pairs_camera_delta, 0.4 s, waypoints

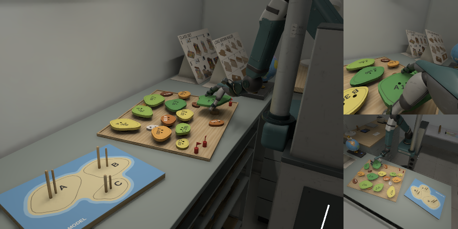R 165 -55 1309, -63 66 42, -1 -55 84, 96, tips 15 -13 122, 21 106 123, 3 115 121. Base. Camera 541, 3 -91 -40

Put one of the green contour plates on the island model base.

position x=-141 y=-8 z=-84 rotation rx=+0.5 ry=-14.2 rz=-6.0 grip=-3 thumb thumb_x=-1 thumb_y=+6 thumb_z=+2 index index_x=-1 index_y=-2 index_z=+0 middle middle_x=+1 middle_y=-9 middle_z=+2 | base forward=+0 left=+0 turn_left=+0.0
